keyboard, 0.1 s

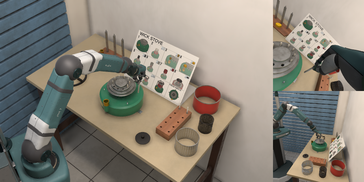R 13 1196 1292, 4 100 5, 63 -7 77, 0, tips 16 38 124, 16 55 126, 6 44 64. Base. Camera 1427, 0 70 71, 100 0 0

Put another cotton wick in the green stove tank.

> a20 r6 w7 q2
